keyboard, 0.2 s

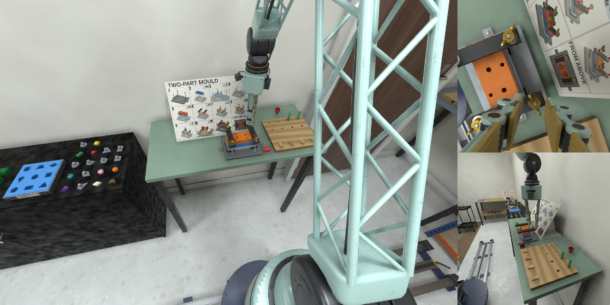R 108 578 710, -1 100 0, 30 1 95, 34. Camera 726, 0 76 64, 100 0 0

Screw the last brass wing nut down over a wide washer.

> d1 w1
